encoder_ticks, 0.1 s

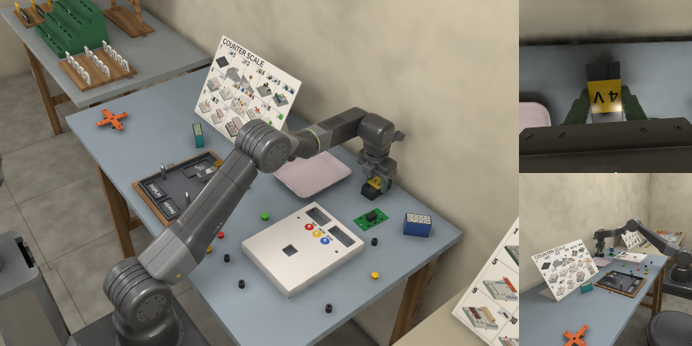R joints -4 66 31 0 72 1, 835 -14 32, 20 1 -98, 5 -100 0, 44. Torso joints 382. Base. Camera -113 -708 1050, 45 61 -65, 80 -60 -1
2004,2799,2395,2044,2864,2061,44,382,0,0,2048

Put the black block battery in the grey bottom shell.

2005,2794,2392,2048,2870,2048,33,383,0,0,2048
